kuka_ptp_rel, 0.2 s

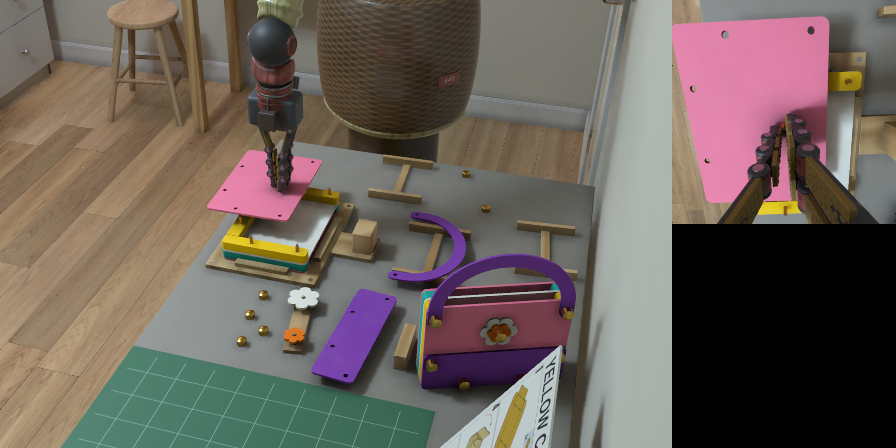R joints 59 36 35 75 0 35 -10, 348 -534 103, -1 2 -100, 76 65 0, 4. Torso joints 357. Base. Camera 1582 -1210 973, -69 45 -57, 55 84 0

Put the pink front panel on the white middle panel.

PTP_REL {A1 -0.43, A2 0.52, A3 -0.31, A4 -0.61, A5 0.03, A6 0.39, A7 0.40}
GRIP(0.3)
